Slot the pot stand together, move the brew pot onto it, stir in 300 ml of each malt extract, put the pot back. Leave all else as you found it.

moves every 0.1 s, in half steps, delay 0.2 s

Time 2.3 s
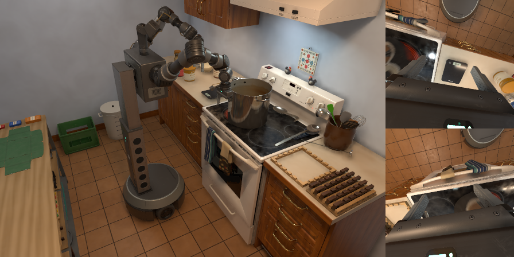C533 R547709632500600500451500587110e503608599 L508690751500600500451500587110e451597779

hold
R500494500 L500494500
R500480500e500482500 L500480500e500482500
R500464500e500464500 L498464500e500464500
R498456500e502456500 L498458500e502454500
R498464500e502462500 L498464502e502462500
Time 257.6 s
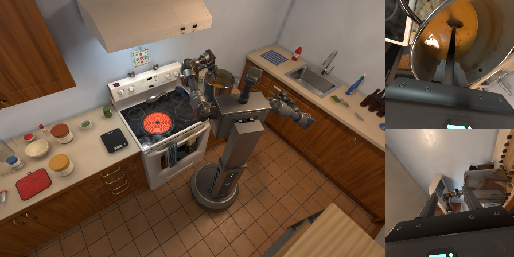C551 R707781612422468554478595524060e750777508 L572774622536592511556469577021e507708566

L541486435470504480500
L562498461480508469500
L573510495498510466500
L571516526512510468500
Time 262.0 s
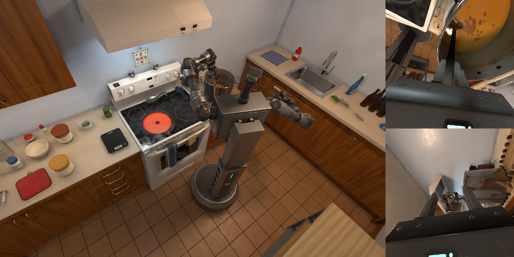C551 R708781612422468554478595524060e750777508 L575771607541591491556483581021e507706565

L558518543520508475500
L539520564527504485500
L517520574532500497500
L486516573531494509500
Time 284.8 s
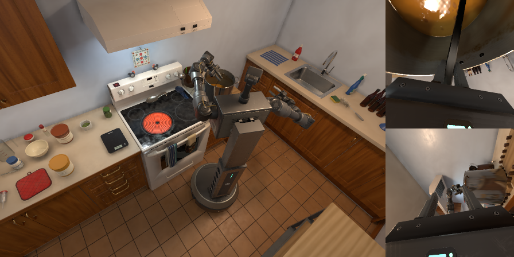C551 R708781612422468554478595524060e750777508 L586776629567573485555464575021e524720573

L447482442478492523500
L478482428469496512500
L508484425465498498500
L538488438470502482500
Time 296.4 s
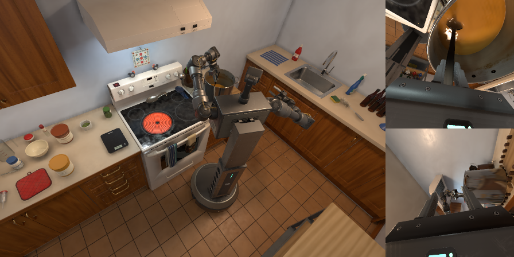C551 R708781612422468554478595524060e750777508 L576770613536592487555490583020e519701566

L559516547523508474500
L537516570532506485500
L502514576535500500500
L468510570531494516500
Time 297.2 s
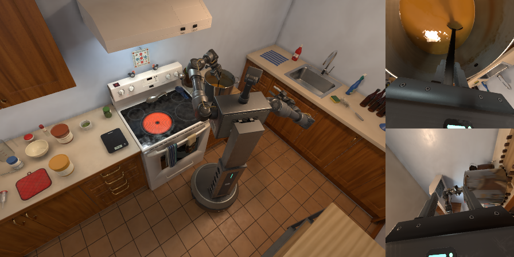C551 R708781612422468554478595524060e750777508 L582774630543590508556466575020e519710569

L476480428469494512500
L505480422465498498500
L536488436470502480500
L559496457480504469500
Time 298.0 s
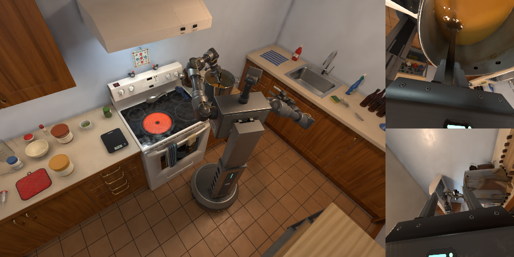C551 R707781612422468554478595524060e750777508 L584771613548586484556484581020e517707568

L498508562529498502500
L478504545522496511500
L471500527513494512500
L478498512506496508500
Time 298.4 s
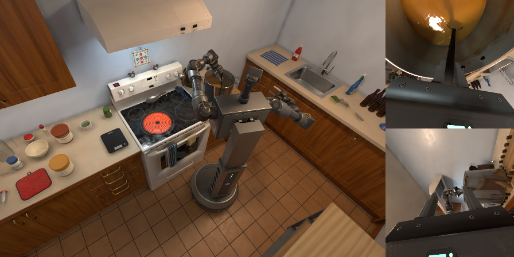C551 R708781612422468554478595524060e750777508 L588774624553585498556467576020e517713570

L487498502
hold
hold
hold
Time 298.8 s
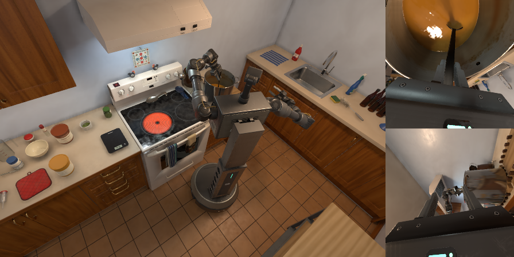C551 R708781612422468554478595524060e750777508 L584774627547588504556466576020e518710569

L498486493502500499500e489488495
L493470488504500499500e477478487
L488452478509500497500e456470478
L485440468512502495500e444472472
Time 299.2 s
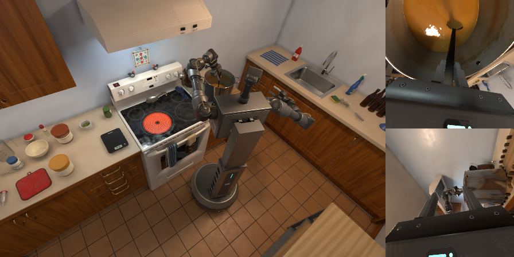C551 R708781612422468554478595524060e750777508 L584772627547588505556465575020e517710569

L479422458514502494500
L477410451517502493500
L477404447519502491500
L477404447519502491500
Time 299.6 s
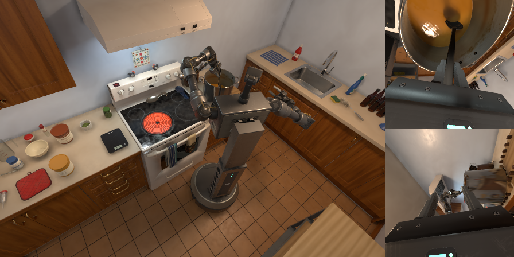C551 R708781612422468554478595524060e750777508 L580759620550586512555457572020e507704564

L477402447519502491500
L478402447519502491500
L478404447519502491500e447466442
L478408449519502491500e449470441
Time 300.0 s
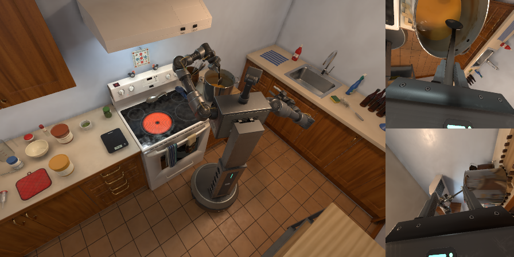C551 R708781612422468554478595524060e750777508 L575739609555580524553445564020e492697553

L481418454519502491500e456476447
L483432461517502493500
L487448473512500493500
L493466483509500497500
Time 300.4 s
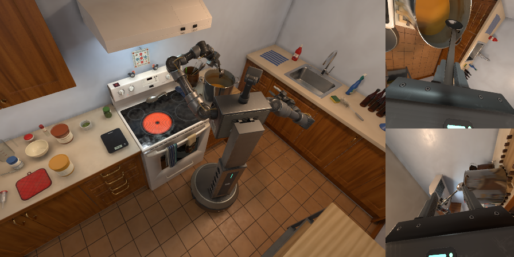C551 R708781612422468554478595524060e750777508 L571721599560573533550434555020e482690542

L496482493505500497500
L498494499
L491502510503500497500
L481506521506498494500
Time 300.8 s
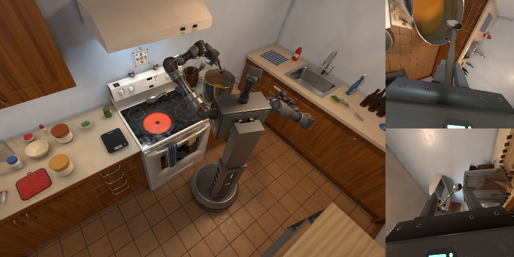C551 R708781612422468554478595524060e750777508 L569715596561570537549430552020e478689537

L464512535507496490500
L447518549508496488500
L431528562511496485500
L415536572516496482500
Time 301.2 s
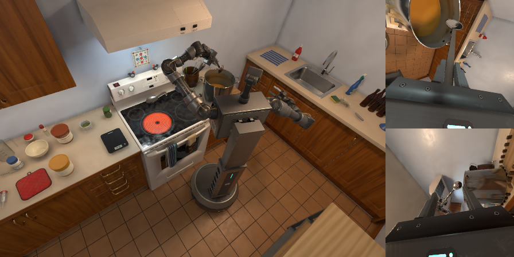C551 R708781612422468554478595524060e750777508 L565717601564565540544426550020e475693537

L400550574520498483500
L390562567524502489500e447580469
L387582543528506496500
L395596514530508503500
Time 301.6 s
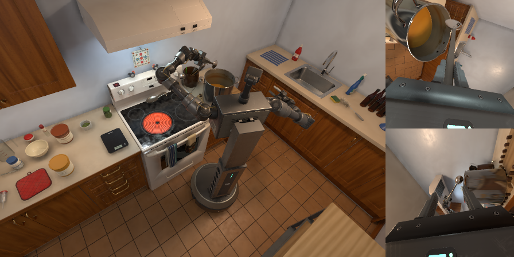C551 R708781612422468554478595524060e750777508 L547726616571552547535416541020e464708535

L414614480529506513500
L436622455525500522500
L459624435522494530500
L476622428519490535500e468538427
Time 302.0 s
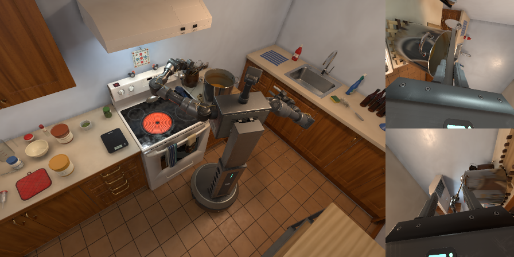C551 R707781612422468554478595524060e750777508 L527747618571545554540411522020e453724524

L490614430514486536500e478528443
L498606439512484535500e488526465
L500596452511482533500
L500588465512480531500
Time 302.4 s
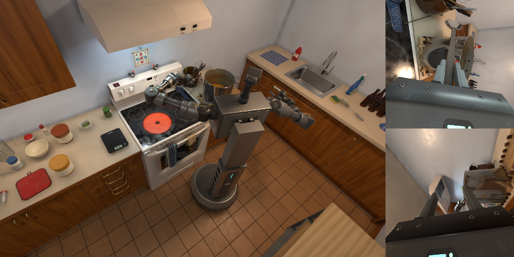C551 R707781612422468554478595524060e750777508 L522772604553553567559421516020e446733510

L503584476511480533500
L505578485509480532500
L503576497509478532500
L503576505510478535500
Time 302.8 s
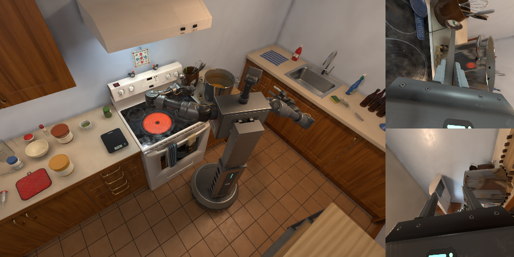C551 R707781612422468554478595524060e750777508 L522790597529557577574435520020e446740510

L504580516509476538500
L504582526510474541500
L507584540511472545500e581586596
L507584546509470547500e593586591
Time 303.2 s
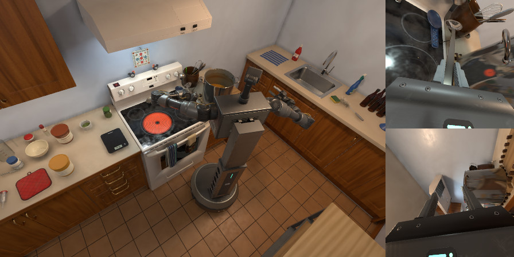C551 R707781612422468554478595524060e750777508 L523807599500555583583454530020e454751525

L507576552506470548500e601582579
L507568552505472545500
L506558548504476541500
L505544539504480535500
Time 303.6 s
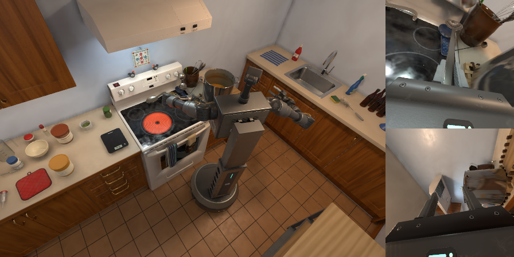C551 R708781612422468554478595524060e750777508 L524824608465545582586480547020e472770542

L501532530503484526500
L500520521501490517500
L499510510501496509500
hold
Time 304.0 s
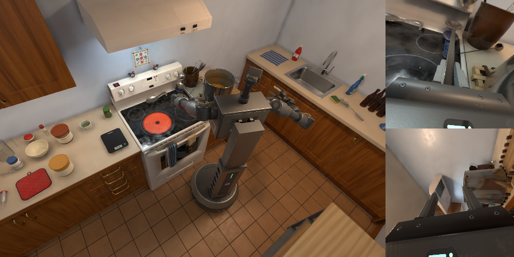C551 R708781612422468554478595524060e750777508 L525833616446534577581498558020e489780551

hold
hold
L491500510
L483504520
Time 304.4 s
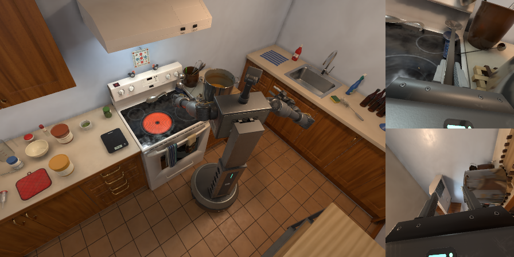C551 R708781612422468554478595524060e750777508 L525834616445532577581500559020e492781552

L480510525498500499500
L482518524493500496500
L487522515488500490500
L494524505485500489500
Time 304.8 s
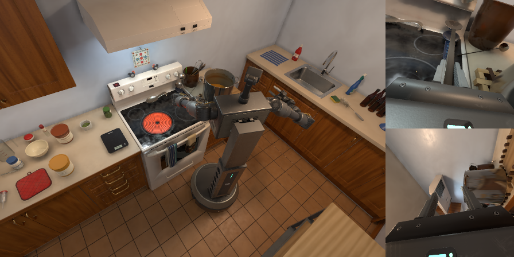C551 R708781612422468554478595524060e750777508 L522835620445534576581500558020e492779553

L501524498483500486500
L502524499485500489500
L502522499485500489500
L502520499486502490500
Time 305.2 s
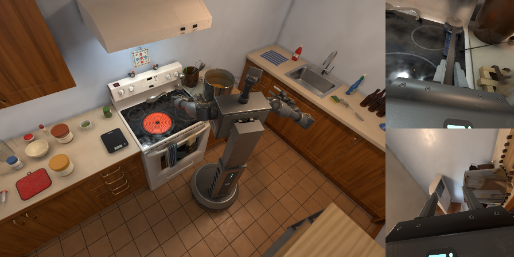C551 R708781612422468554478595524060e750777508 L521840622448547572581500559021e489782550

L500512500490502493500
L498504499495500496520
hold
hold
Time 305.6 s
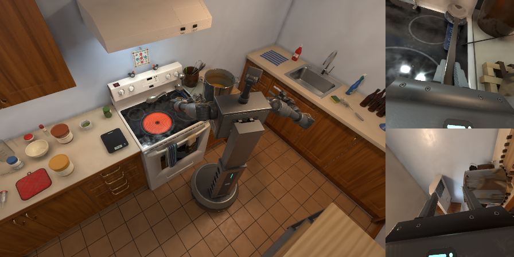C551 R708781612422468554478595524060e750777508 L521843622451555568581500558020e489787546

hold
hold
hold
L500498500
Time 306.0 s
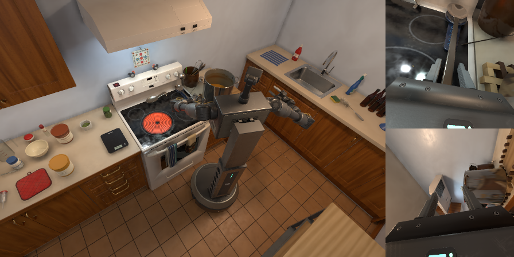C551 R708781612422468554478595524060e750777508 L521843622451556567581500559041e489788545

L500488500
L499474498
L491456489
L478446475
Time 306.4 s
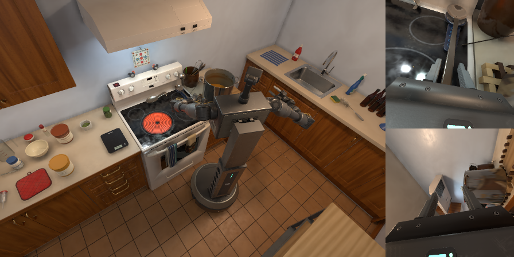C551 R708781612422468554478595524060e750777508 L521843622451556567581500559041e489788545

L462444455
L447448440
L446454437
L452462446
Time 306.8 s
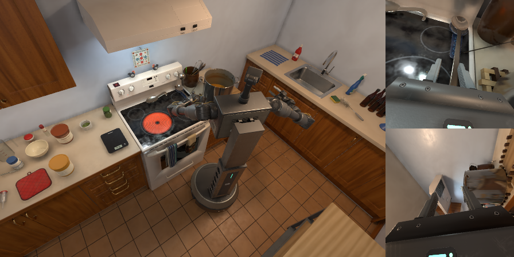C551 R708781612422468554478595524060e750777508 L516831615451556567581500559041e484793536

L464472460
L478480475
L490490486
hold
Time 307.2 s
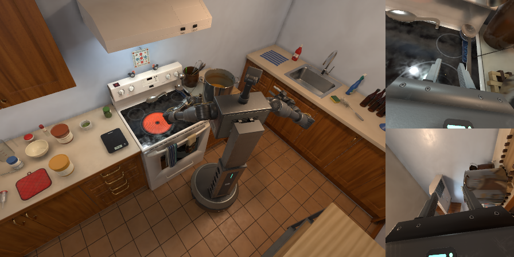C551 R707781612422468554478595524060e750777508 L507824605451556567581500559041e476798522

hold
hold
R488500507499496502500 L503496505504504495500
R471500514499494504500 L507492512506506487503
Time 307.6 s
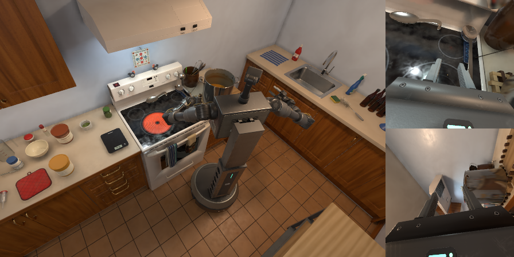C551 R708781612422468554478595524060e750777508 L506824604451556567581500559041e475799519

R448498526499488504500 L512488522509510478500
R429500535499484504500 L517484528512514466506
R409500543497480503500 L522474536518518455500
R397500548496478501500 L529468542522522448504
